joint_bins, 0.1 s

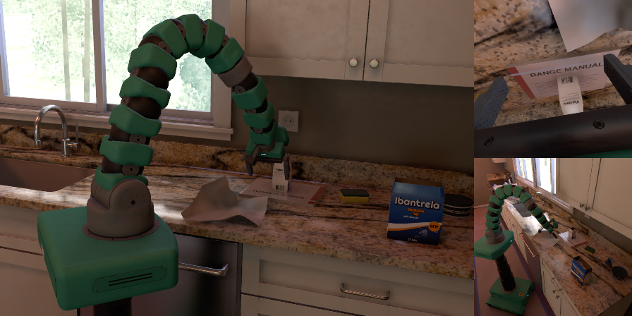R joints -7 8 -9 30 77 10 -94, 562 189 145, 35 34 -87, -71 70 -1, 110. Torso joints 422. Camera -260 -1191 619, 44 86 -26, 89 -45 3

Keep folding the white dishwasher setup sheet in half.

122 128 135 131 129 123 116 255 128
